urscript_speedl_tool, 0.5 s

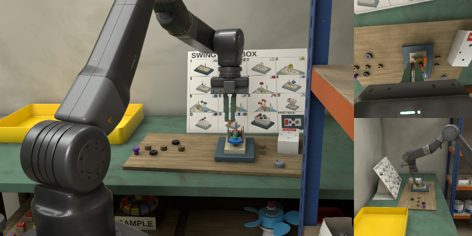R 144 362 1155, -2 99 -13, 99 0 -17, 7. Base. Camera 467, -1 30 96, 100 4 0

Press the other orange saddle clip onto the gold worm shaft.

speedl(in_tool([0.002, 0.001, 0.015, 0.00, 0.00, 0.01]), a=5)
rq_move(255)
set_base([0.000, 0.000, 0.000])
